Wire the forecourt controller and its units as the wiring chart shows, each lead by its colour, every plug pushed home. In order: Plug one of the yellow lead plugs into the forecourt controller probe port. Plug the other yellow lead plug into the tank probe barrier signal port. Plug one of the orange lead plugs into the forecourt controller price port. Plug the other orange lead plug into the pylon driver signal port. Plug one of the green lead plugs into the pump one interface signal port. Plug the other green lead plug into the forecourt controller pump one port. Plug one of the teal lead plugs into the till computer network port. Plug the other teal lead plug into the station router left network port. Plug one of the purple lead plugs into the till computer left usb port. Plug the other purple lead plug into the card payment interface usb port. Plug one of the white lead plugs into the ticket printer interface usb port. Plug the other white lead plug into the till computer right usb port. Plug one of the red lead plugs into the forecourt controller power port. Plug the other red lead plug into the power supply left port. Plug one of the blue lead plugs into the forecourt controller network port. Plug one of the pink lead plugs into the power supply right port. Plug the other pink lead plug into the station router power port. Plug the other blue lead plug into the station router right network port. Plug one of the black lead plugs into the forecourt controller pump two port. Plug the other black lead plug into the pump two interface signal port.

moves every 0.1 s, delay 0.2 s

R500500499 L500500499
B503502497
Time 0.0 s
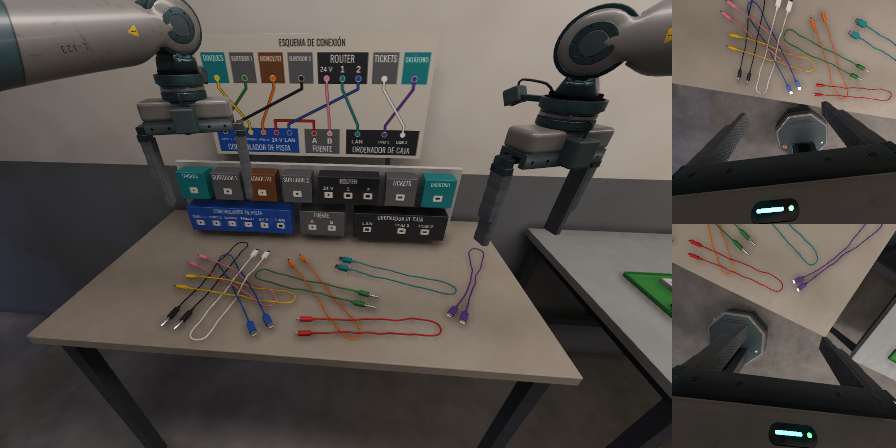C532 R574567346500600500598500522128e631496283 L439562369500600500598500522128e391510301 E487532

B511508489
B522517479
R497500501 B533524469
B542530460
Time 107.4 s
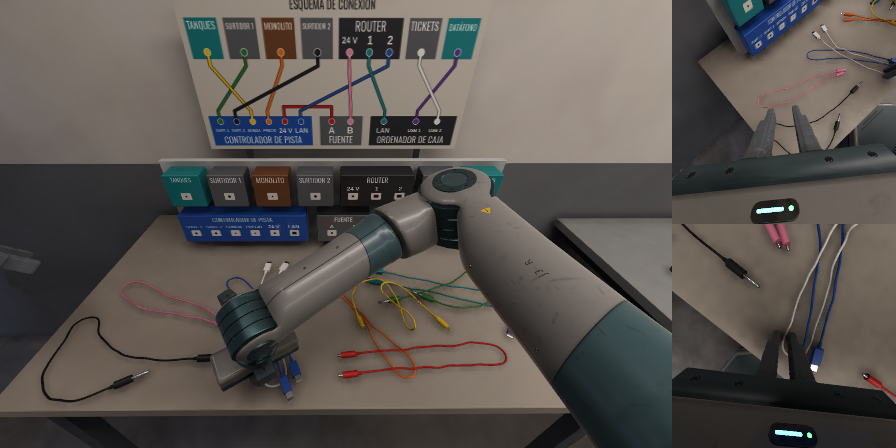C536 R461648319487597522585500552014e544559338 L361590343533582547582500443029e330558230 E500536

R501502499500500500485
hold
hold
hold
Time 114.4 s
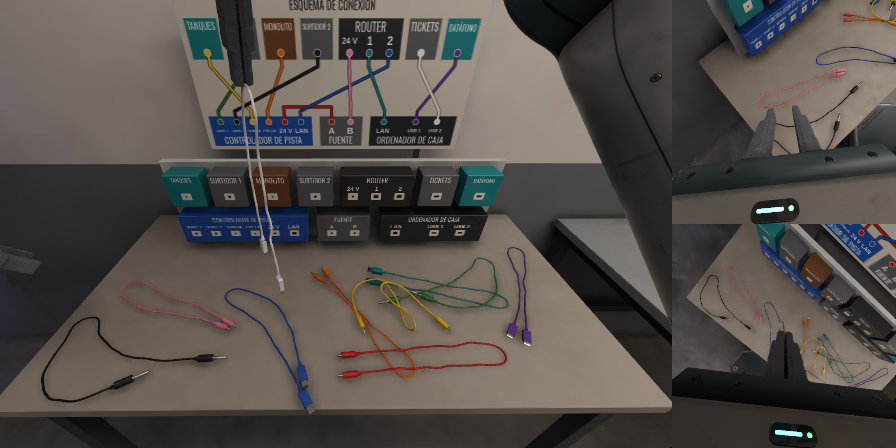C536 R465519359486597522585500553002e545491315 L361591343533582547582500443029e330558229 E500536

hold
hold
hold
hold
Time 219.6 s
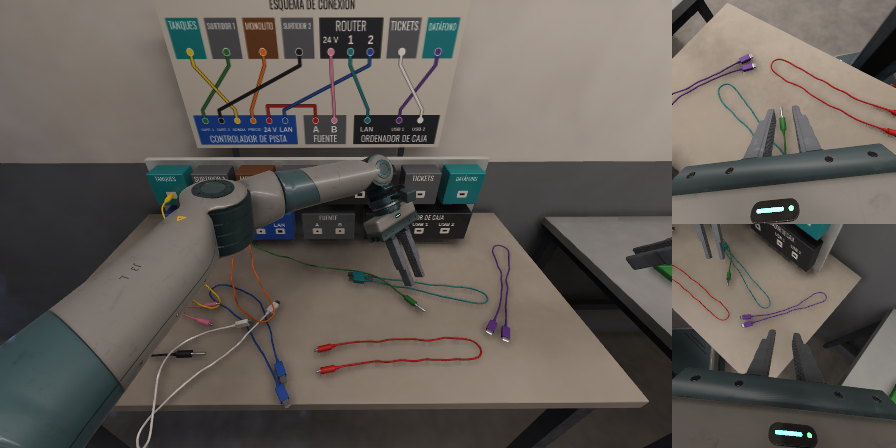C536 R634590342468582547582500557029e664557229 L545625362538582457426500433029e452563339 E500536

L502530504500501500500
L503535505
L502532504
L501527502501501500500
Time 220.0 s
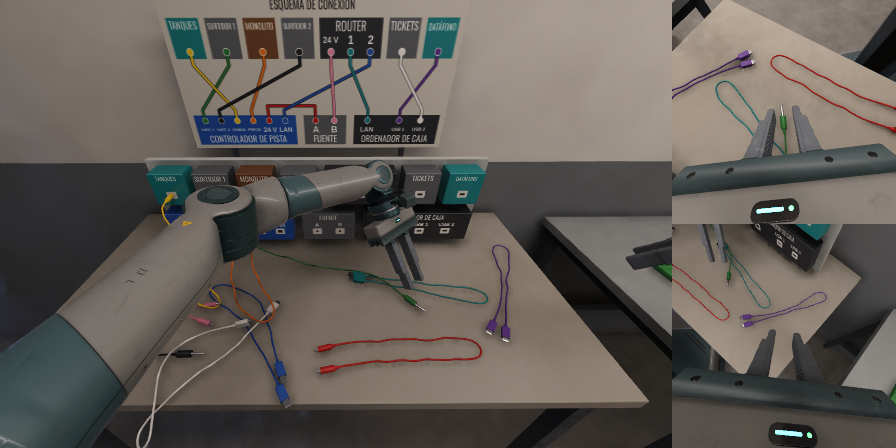C536 R634590342468582547582500557029e664557229 L545630363538582457426500433029e454567338 E500536

L500525501
L500526500e508513496
L500523500e509510497
L499518500
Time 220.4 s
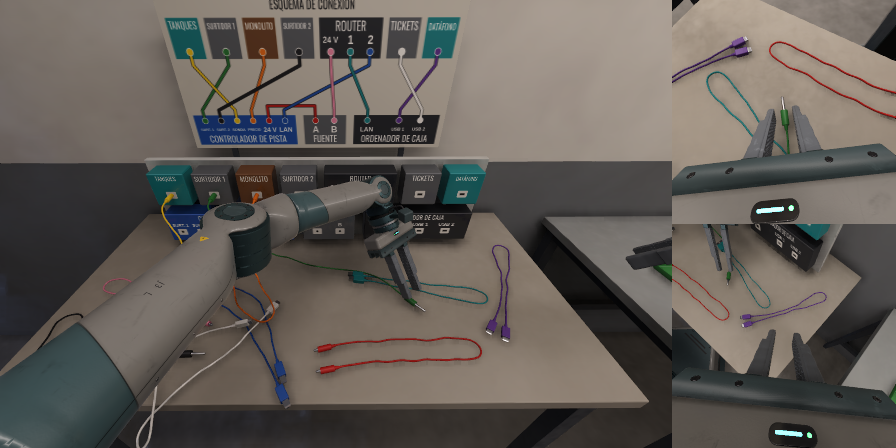C536 R634590342468582547582500557029e664557229 L546641365538582457425500434029e459574336 E500536

L499510499
hold
hold
hold
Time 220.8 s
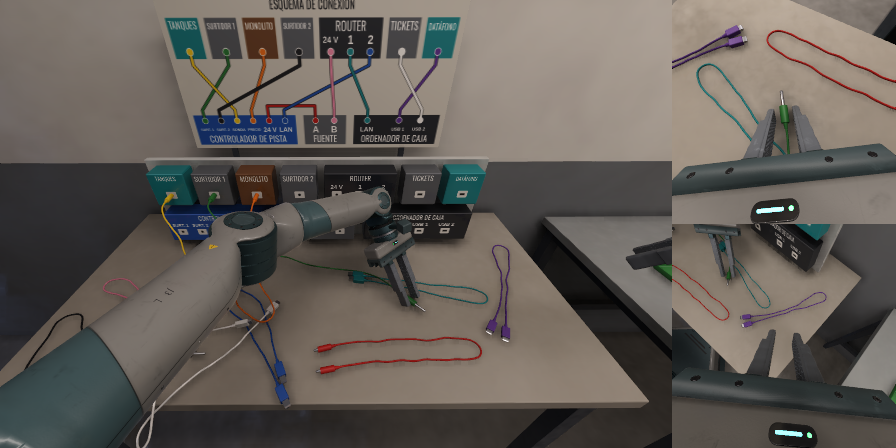C536 R634590342468582547582500557029e664557229 L546647365538582457425500434029e461576336 E500536

L499502499500500500470
hold
hold
hold
hold
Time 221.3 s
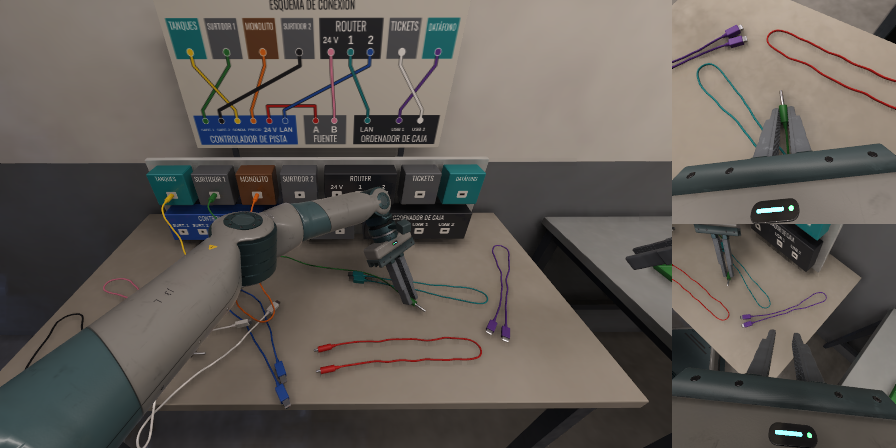C536 R634590342468582547582500557029e664557229 L546647365538582457425500434013e461576336 E500536

hold
L497490499
L493476498500499500500
L485457495500494500500
L476444489500490500500e437464511
L465439484500485499500e421458510
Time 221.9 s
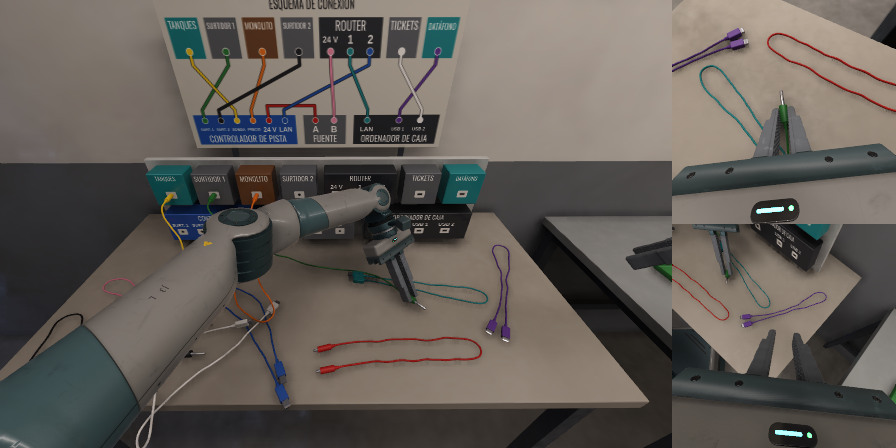C536 R634590342467582547582500557029e664557229 L544641364538582458426500433013e455573337 E500536

L456439480499482499500e413456504
L448444478499479499500
L442449479498477499500
L436456481498476500500e409464479
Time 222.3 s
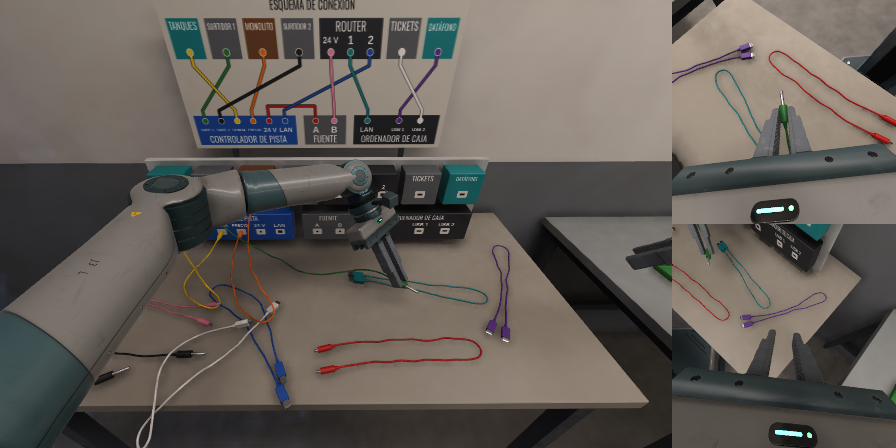C536 R634590342467582547582500557029e664557229 L532621359546582467441501419013e427558339 E500536

L433461483498474500500e412465472
L430468486499473500500e415466465
L428473489499472500500e416472458
L426478492499471500500e421477453
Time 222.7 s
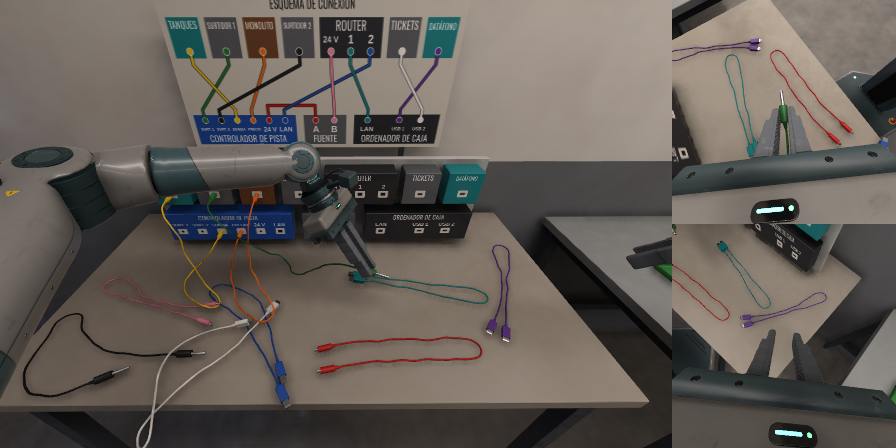C536 R634589342467582547582500557029e664557229 L513609355553582480464501407013e404549334 E500536

L425482495499471500500e427480449
L424487498499470500500e433483446
L424491501500469500500e437489443
L424495504500468500500e444493443
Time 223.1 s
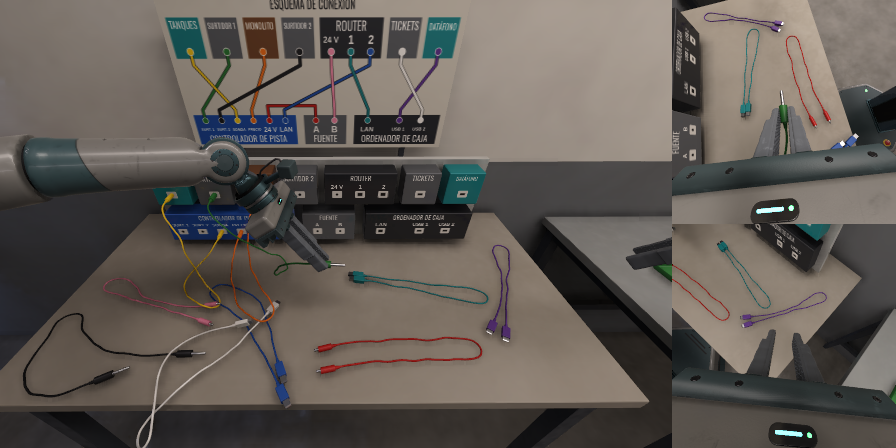C536 R634589342467582547582500557029e664557229 L486601353557582501501500400013e371538315 E500536

L424498506500468500500e450498443
L424501509499468500500e456502445
L424504512500468500500e463505448
L425508516500468501500e468509453
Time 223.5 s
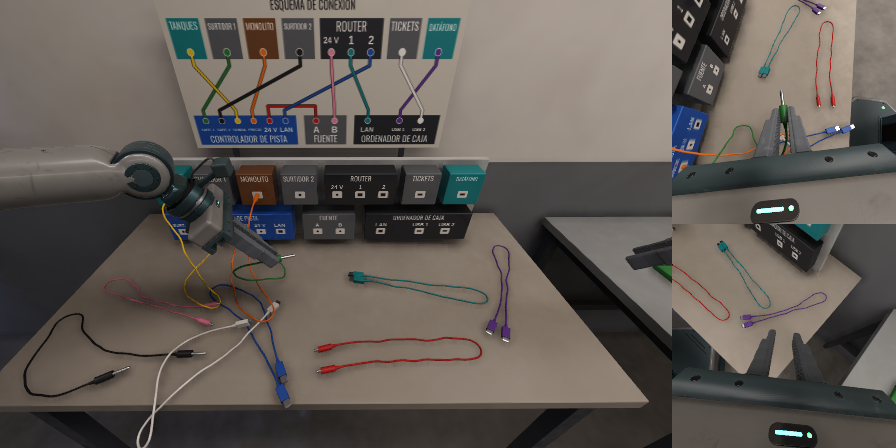C536 R634590342467582547582500557029e664557229 L460600355554582522538500407013e353537296 E500536

L425511518500467501500e474511458
L426515521500467501500
L426517524500468501500
L427521528500469501500
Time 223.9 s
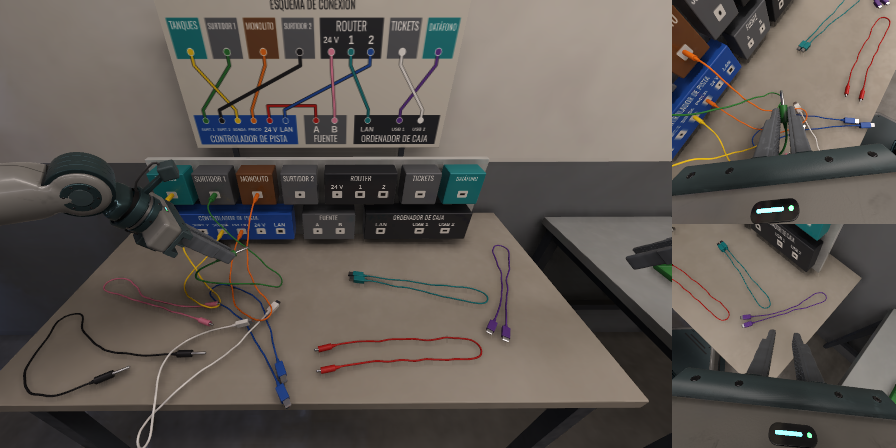C536 R634589343468582547582500557029e664557230 L436603362542582540569500428013e343541281 E500536

L428523531500469500500
L431526535500470500500e496511494
L433529538500471501500e499508501
L437532542500473501500e505506513
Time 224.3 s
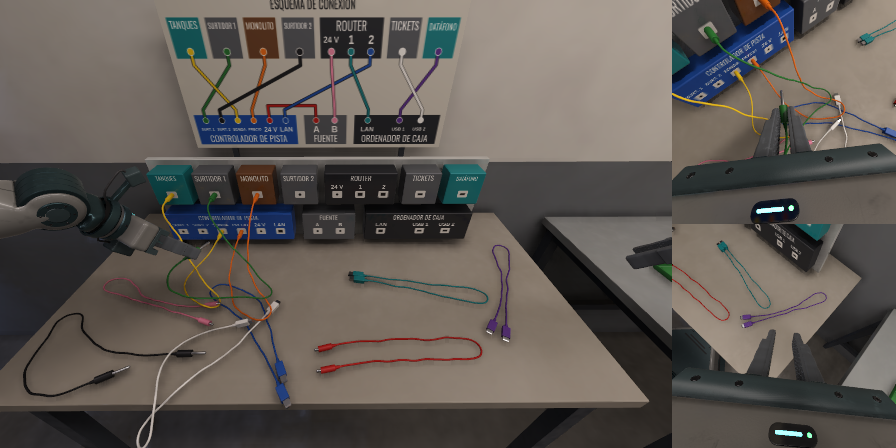C536 R634589343468582547582500557029e664557230 L412611372526582551590499457013e339546274 E500536

L441535546501475501500e508508520
L447537551501477501500e514507531
L452538554501480501500
L463534554501485501500
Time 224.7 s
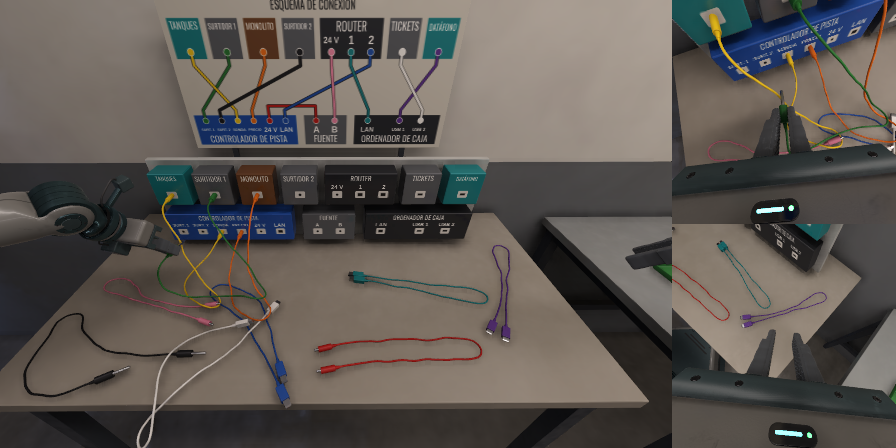C536 R634590343468582547582500557029e664557230 L392622387509582556599499485013e341549279 E500536

L474528550501490501500
L485519541
L493511531
L498505519
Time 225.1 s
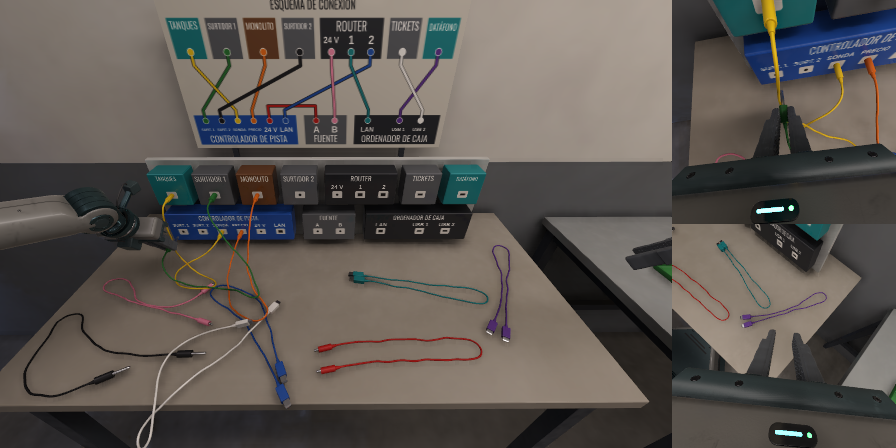C536 R634590342468582547582500557029e664557229 L382632403501582557600499499013e346551289 E500536

hold
hold
hold
hold
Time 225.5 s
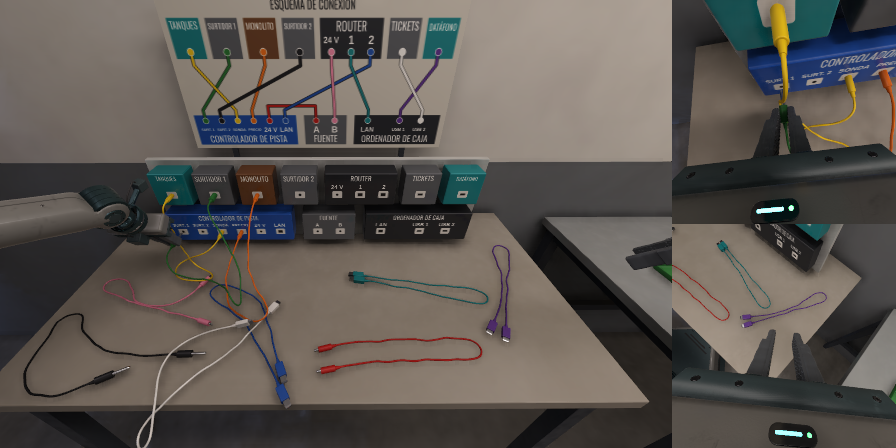C536 R634590342468582547582500557029e664557229 L380634409500582557600500500013e350553295 E500536

hold
hold
L501500499
hold
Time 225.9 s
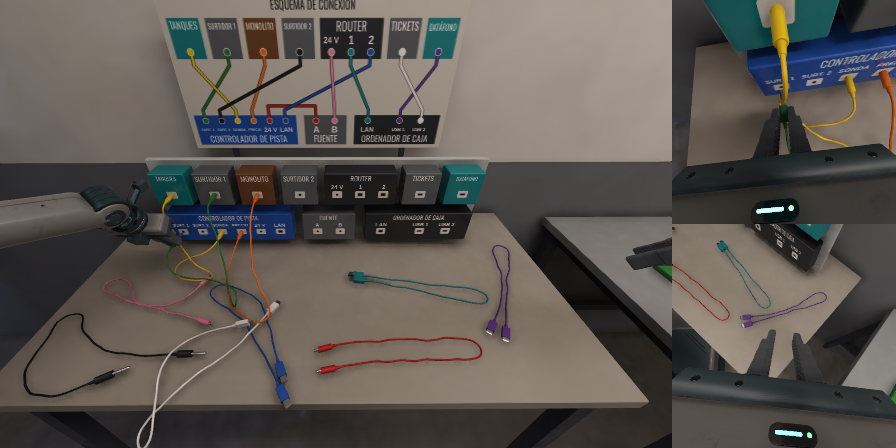C536 R634590342468582547582500557029e664557229 L381634409500582557600500500013e350553295 E500536

hold
hold
hold
L500500500
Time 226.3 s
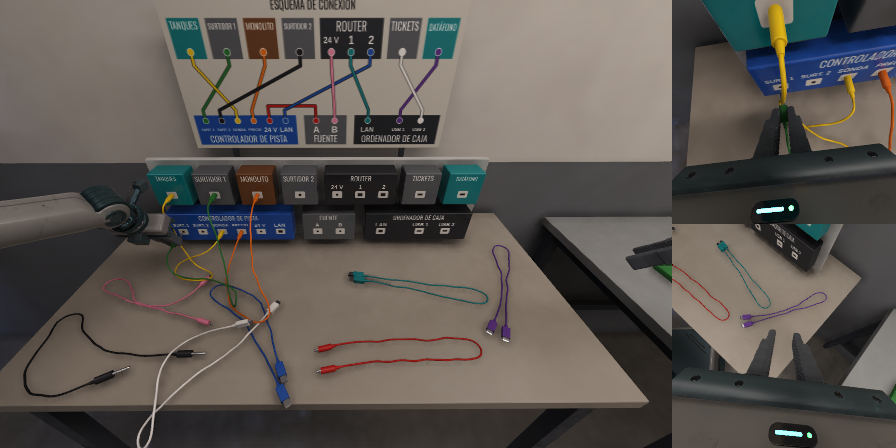C536 R634590342468582547582500557029e664557229 L381634409500582557600500500013e350553295 E500536

L500501503
L500501505e505498507
L500501506
L500500507
L500499507
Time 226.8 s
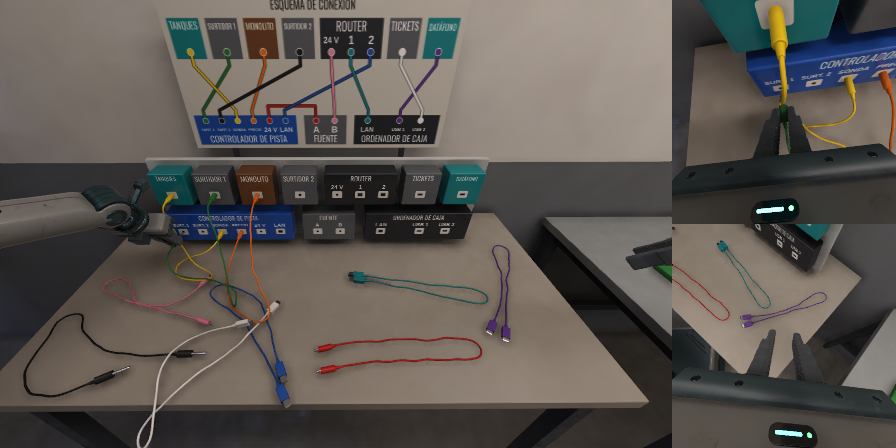C536 R634590342468582547582500557029e664557229 L381634410500582557600500500013e351552297 E500536

L499499507
L500500508
L500500507
L500500507
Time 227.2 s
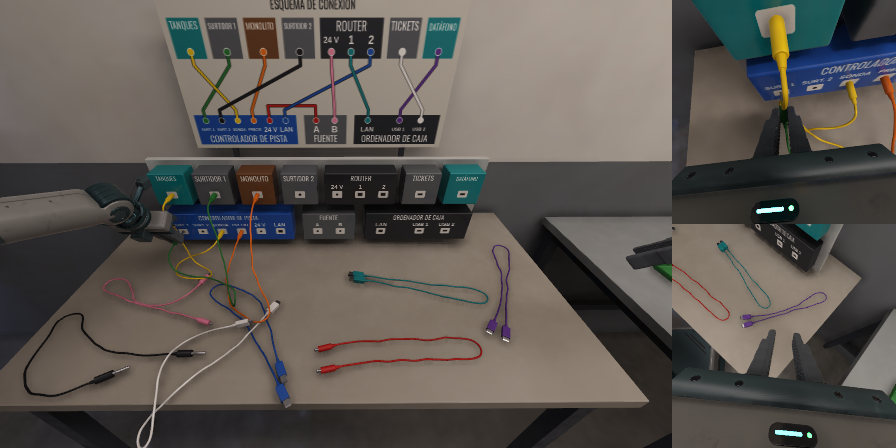C536 R634589342468582547582500557029e664557229 L381634413500582557600500500013e352552298 E500536

L500500507
L500500509
L500500509
L500500508
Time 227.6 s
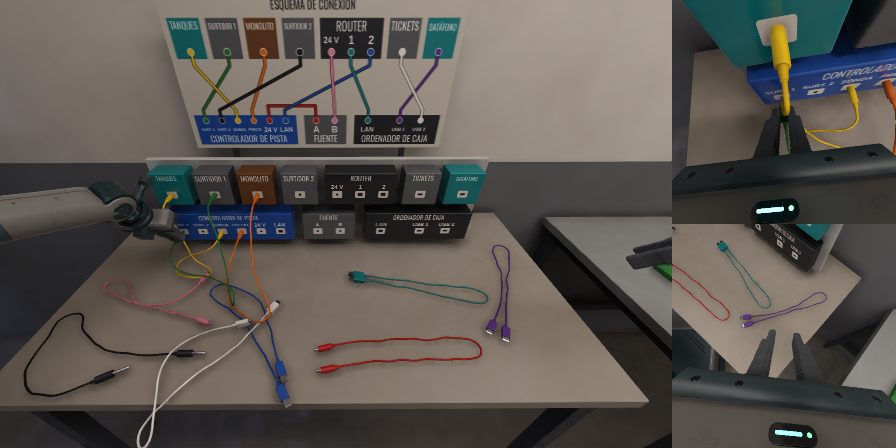C536 R634589343468582547582500557029e664557230 L381634415500582557600500500013e354552300 E500536

L500500509
L500500511
L499501512
L500501512
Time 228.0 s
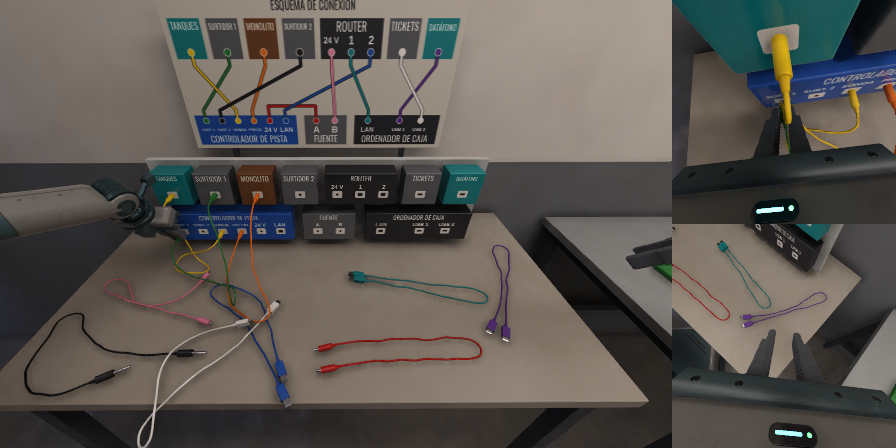C536 R634589343468582547582500557029e664557230 L381634417500583556600500500013e355553302 E500536

L500501511
hold
hold
L499501510
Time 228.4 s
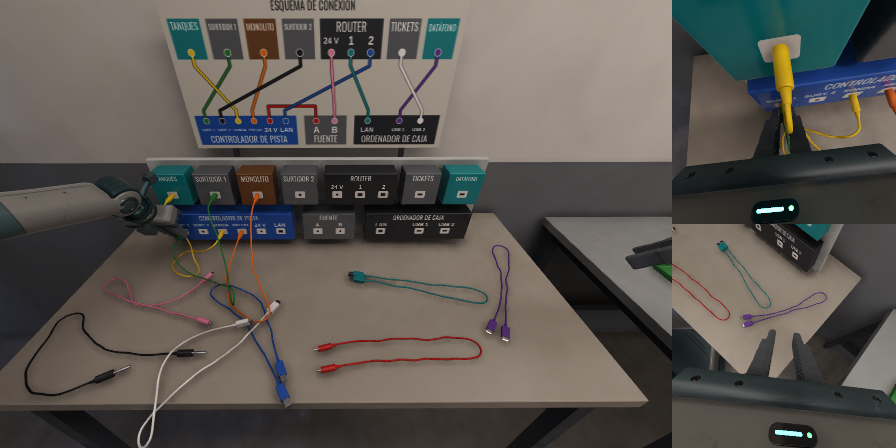C536 R634589343468582547582500557029e664557230 L381634419500583556600500500013e357553304 E500536

hold
hold
hold
hold
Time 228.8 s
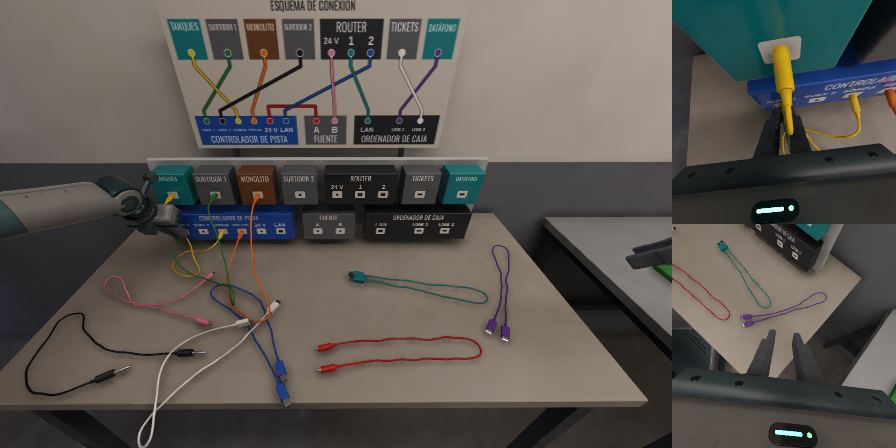C536 R634589343468582547582500557029e664557230 L381634419500583556600500500013e357553304 E500536

hold
L500501509
L500501505
L500501501
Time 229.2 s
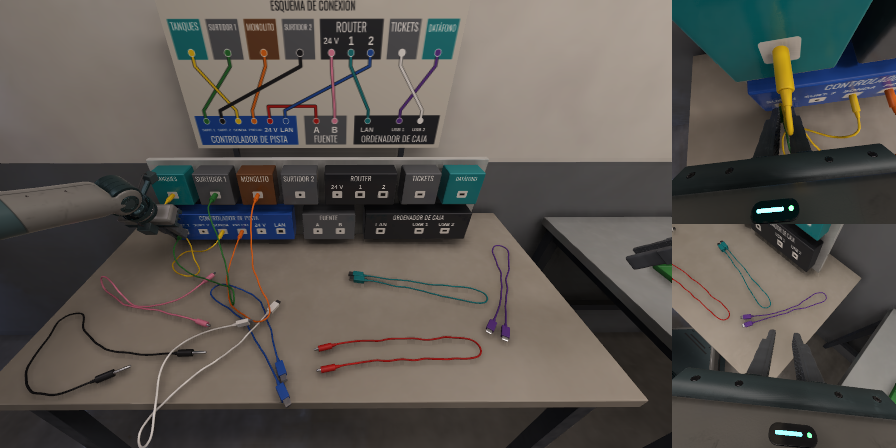C536 R634589343468582547582500557029e664557230 L381634419500583555600500500013e357553304 E500536

hold
L500500501
hold
hold
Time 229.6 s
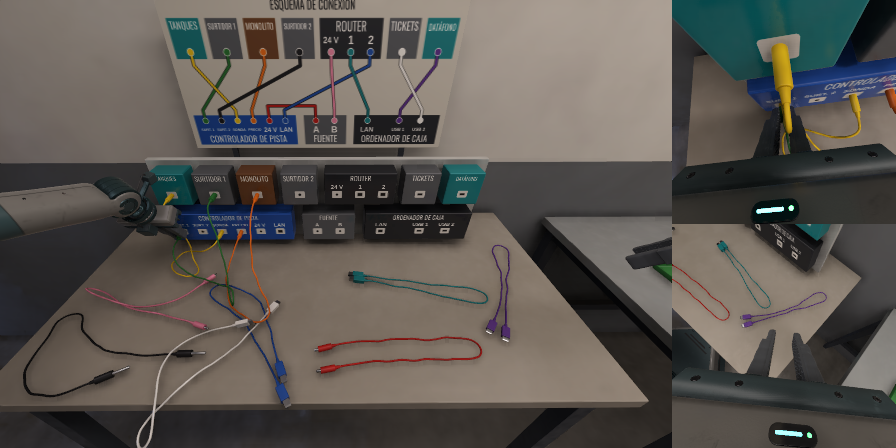C536 R634589343468582547582500557029e664557230 L381634418500582557600500500013e356553303 E500536

hold
hold
hold
hold
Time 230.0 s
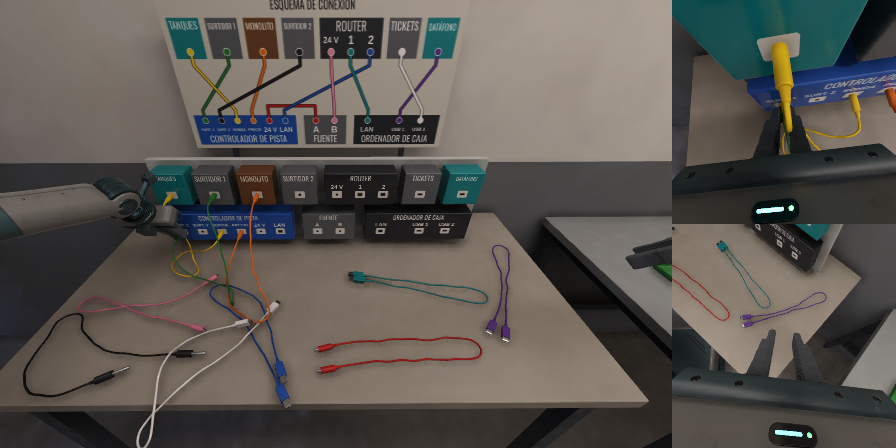C536 R634589343468582547582500557029e664557230 L381634418500582557600500500013e356553303 E500536

hold
hold
hold
L500500504
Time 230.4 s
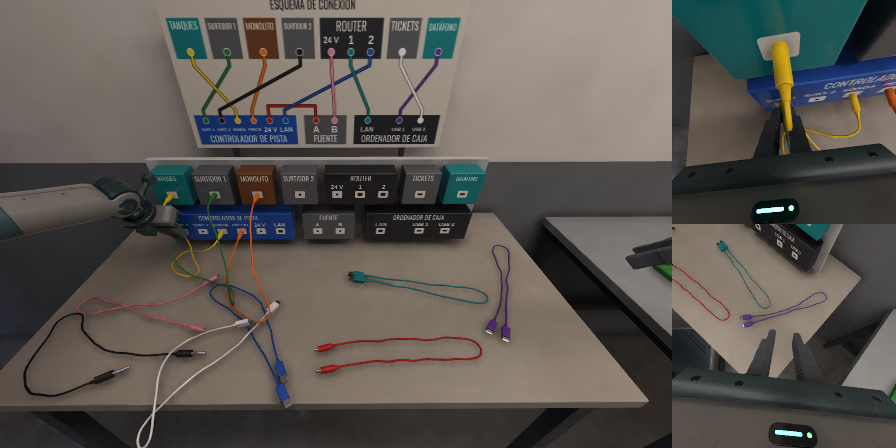C536 R634589343468582547582500557029e664557230 L381634418500582557600500500013e356553303 E500536

L500500506
L500500508
L499500511e506500507
L499500512e507500509
L499501514e507499507
